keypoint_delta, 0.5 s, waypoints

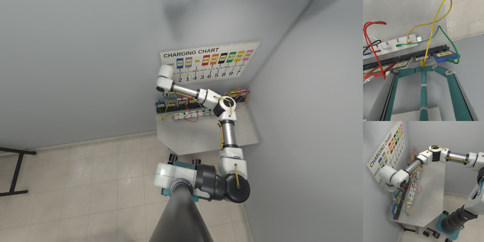R -87 892 530, 0 100 7, -82 -4 57, 0, tips 0 -6 200, 6 4 201, -2 3 200. Base. Camera 1078, 0 93 36, 100 0 0

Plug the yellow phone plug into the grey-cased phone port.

R500498504507499496492499502t500513495i483490493m513491494 B500500500
